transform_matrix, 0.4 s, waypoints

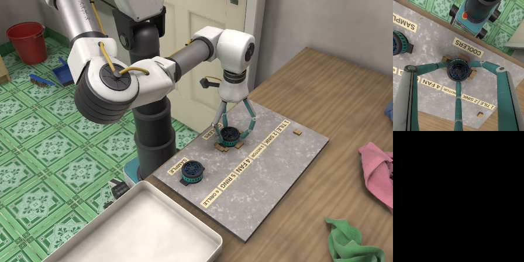R 343 54 48, 0 0 -100, -6 100 0, 65, tips 0 -40 199, 34 19 200, -34 19 200. Base. Camera 853 -524 782, -55 48 -69, 66 75 -1
matrix: -0.998 -0.058 -0.001 0.343 -0.058 0.998 -0.001 0.054 0.001 -0.001 -1.000 0.048; gripper: 0.065; thumb: 0.000 -0.040 0.199; index: 0.034 0.019 0.200; middle: -0.034 0.019 0.200
base: 0.000 0.000 0.000

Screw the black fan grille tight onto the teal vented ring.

matrix: -0.999 -0.032 -0.002 0.342 -0.032 0.999 0.001 0.055 0.002 0.001 -1.000 0.049; gripper: 0.043; thumb: 0.000 -0.036 0.200; index: 0.030 0.017 0.200; middle: -0.031 0.018 0.199
